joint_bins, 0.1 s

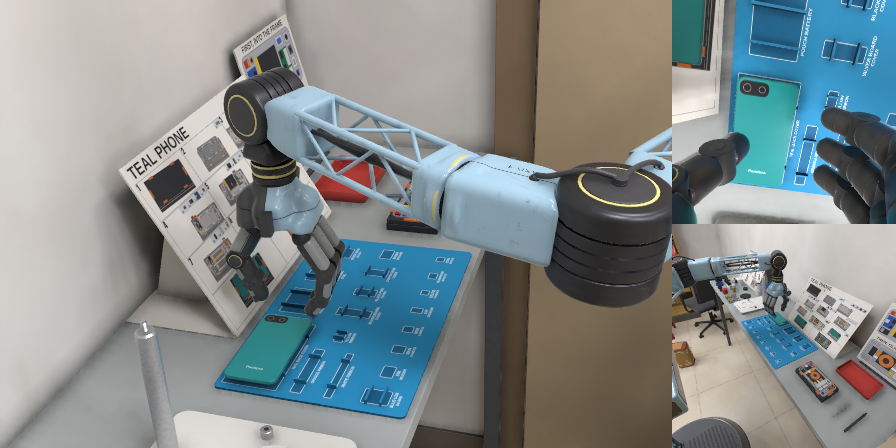R joints -67 90 -97 96 89 96 148, 716 255 93, 0 -2 -100, -100 -5 0, 60, tips 0 -43 176, 30 41 178, 0 40 178, -30 41 178. Torso joints 538. Camera 318 1273 759, 27 -85 -46, -96 -27 -7

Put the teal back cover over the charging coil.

130 128 130 122 129 127 139 100 128 128 128 128 128 128 128 128 128 128 128 128 126
